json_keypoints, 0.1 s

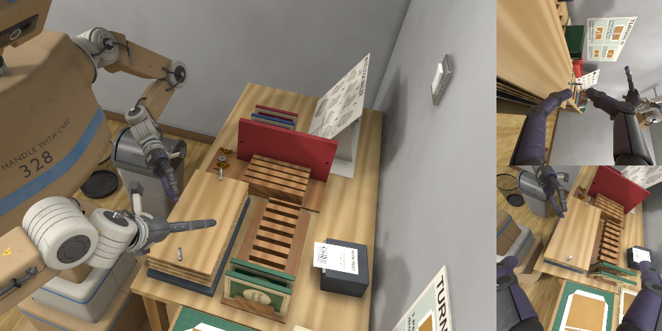R 408 -71 276, 1 68 -73, 93 26 25, 126, tips 0 -96 130, 0 96 132. L 326 105 157, 73 -66 -15, 15 -6 99, 20, tips 0 18 146, 0 -18 146. Base. Camera 680 -473 914, -19 69 -69, 94 32 6
{"right": {"points": [407.4, -152.8, 363.7, 340.2, -90.2, 257.4, 476.1, -51.7, 294.6], "thumb": [0.0, -96.5, 130.5], "index": [0.0, 96.5, 132.3]}, "left": {"points": [237.7, 184.4, 175.6, 328.7, 103.7, 176.8, 322.6, 106.1, 137.4], "thumb": [0.0, 18.1, 146.1], "index": [0.0, -18.4, 146.5]}, "base": [0.0, 0.0, 0.000]}

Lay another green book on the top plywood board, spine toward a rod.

{"right": {"points": [400.4, -151.4, 368.4, 354.8, -108.5, 242.7, 459.5, -36.0, 314.3], "thumb": [0.0, -96.6, 130.4], "index": [0.0, 96.4, 132.3]}, "left": {"points": [293.2, 177.3, 203.1, 378.0, 90.4, 194.9, 372.9, 98.5, 155.7], "thumb": [0.0, 18.2, 146.1], "index": [0.0, -18.4, 146.6]}}
